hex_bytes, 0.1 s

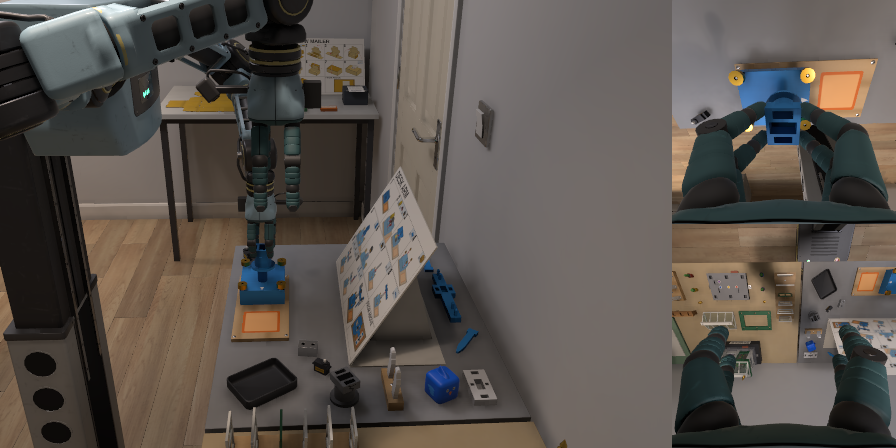R -67 280 715, 0 100 0, -7 0 100, 112, tips 19 -66 131, 19 66 131, -19 66 131, -19 -66 131. L -152 641 1215, 0 100 1, 2 1 -100, 30, tips 18 22 130, 19 -24 131, -19 -23 131, -19 22 130. Base. Camera 1572, 1 43 90, 100 -2 0

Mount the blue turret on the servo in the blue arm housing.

800800800800800800000800800800800800800800800800800800800800800800800800800DE7800800800800800800800800800800800800800800800
